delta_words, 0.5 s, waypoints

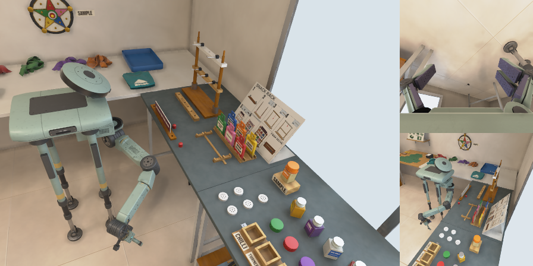R -253 1381 750, 15 94 31, -90 0 44, 120. Base. Camera 1772, 6 62 78, 100 -9 0

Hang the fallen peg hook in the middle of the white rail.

R down 52 tipaway 0 B500500500
